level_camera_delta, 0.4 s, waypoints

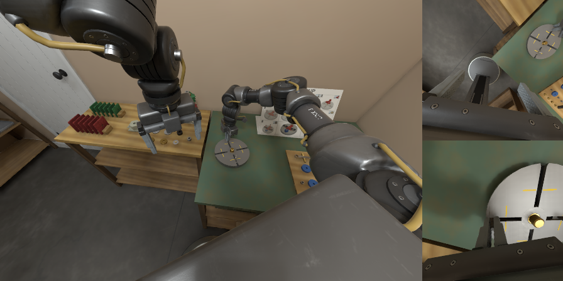R 100 633 569, 0 100 0, 42 0 -91, 7. L -93 286 246, 0 100 0, 92 0 40, 110. Base. Camera 675, 0 76 66, 100 0 0

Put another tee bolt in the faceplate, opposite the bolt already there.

R502501489500500500493 L500500500 B500500500
